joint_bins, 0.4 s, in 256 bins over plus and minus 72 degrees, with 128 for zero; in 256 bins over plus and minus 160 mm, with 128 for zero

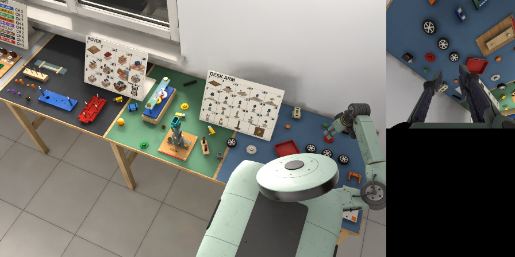R joints 77 113 -78 100 -59 84 155, 701 -130 225, 15 21 -97, -79 62 1, 37. Torso joints 590. Base. Camera -445 40 1669, 51 26 -82, 41 -91 -3

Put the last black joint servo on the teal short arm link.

128 128 128 128 128 128 128 78 128 129 93 128
